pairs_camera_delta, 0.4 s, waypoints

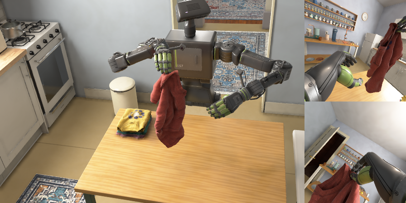R 72 -134 1584, 9 91 -40, -4 -40 -92, 0, tips 15 35 124, 20 48 125, 4 49 126, -12 47 122, -28 49 109. L 274 28 1659, -80 38 46, 37 -28 89, 55, tips 15 -12 124, 21 -82 125, 4 -82 125, -12 -82 121, -27 -84 109. Base. Camera 1352, -9 -82 -56

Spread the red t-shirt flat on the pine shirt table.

R: position x=+0 y=+0 z=+0 thumb thumb_x=+3 thumb_y=+26 thumb_z=-11 index index_x=-1 index_y=-16 index_z=-8 middle middle_x=+0 middle_y=-9 middle_z=-5 ring ring_x=+0 ring_y=+0 ring_z=+0 little little_x=+0 little_y=+1 little_z=+0 | L: position x=-43 y=-4 z=-4 rotation rx=+11.2 ry=-5.6 rz=+5.1 grip=-1 thumb thumb_x=+0 thumb_y=+0 thumb_z=+0 index index_x=+0 index_y=+0 index_z=+0 middle middle_x=+0 middle_y=+0 middle_z=+0 ring ring_x=+0 ring_y=+0 ring_z=+0 little little_x=+0 little_y=+0 little_z=+0 | base forward=+0 left=+0 turn_left=+0.0
